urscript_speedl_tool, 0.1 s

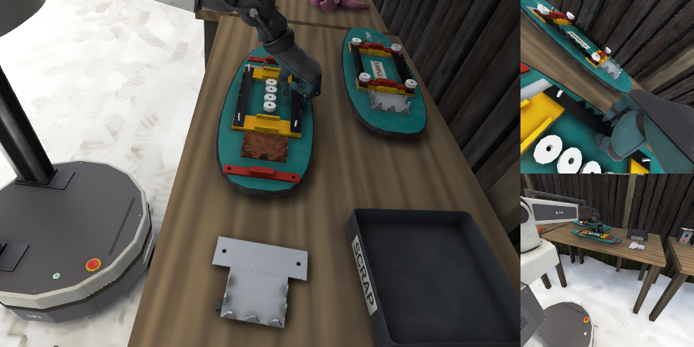R 130 433 646, 0 100 0, 100 0 -8, 17, tips 15 31 122, 24 63 123, 7 63 123, -8 30 74, -17 31 65. Base. Camera 1338, 8 73 68, 99 -10 0

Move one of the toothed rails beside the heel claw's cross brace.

speedl(in_tool([-0.003, -0.003, -0.038, 0.00, 0.00, 0.00]), a=5)
rq_move(248)
set_thumb([0.000, 0.000, 0.000])
set_index([0.000, 0.000, 0.000])
set_middle([0.000, 0.000, 0.000])
set_ring([0.000, -0.005, -0.018])
set_little([0.000, -0.005, -0.013])
set_base([0.000, 0.000, 0.00])
